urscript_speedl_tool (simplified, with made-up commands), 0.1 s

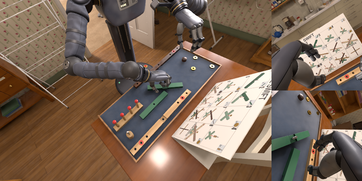R 56 538 337, 25 94 -23, 84 -9 54, 45, tips 15 17 124, 24 77 126, 7 77 125, -10 40 66, -21 39 59. L 165 366 418, 5 93 -36, -59 32 74, 45, tips 15 -17 124, 24 -77 125, 7 -77 125, -10 -40 66, -21 -39 60. Base. Camera 659, -12 85 52, 99 14 0

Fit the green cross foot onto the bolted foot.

right: speedl(in_tool([-0.055, -0.129, -0.013, 0.12, -0.03, 1.09]), a=5)
right: rq_move(135)
right: set_thumb([0.000, 0.000, 0.000])
right: set_index([0.000, 0.000, 0.000])
right: set_middle([0.000, 0.000, 0.000])
right: set_ring([0.000, 0.000, 0.000])
right: set_little([0.000, 0.000, 0.000])
left: speedl(in_tool([0.132, 0.050, 0.172, -0.17, 0.19, -0.19]), a=5)
left: rq_move(136)
left: set_thumb([0.000, 0.000, 0.000])
left: set_index([0.000, 0.000, 0.000])
left: set_middle([0.000, 0.000, 0.000])
left: set_ring([0.000, 0.000, 0.000])
left: set_little([0.000, 0.000, 0.000])
set_base([0.000, 0.000, 0.00])
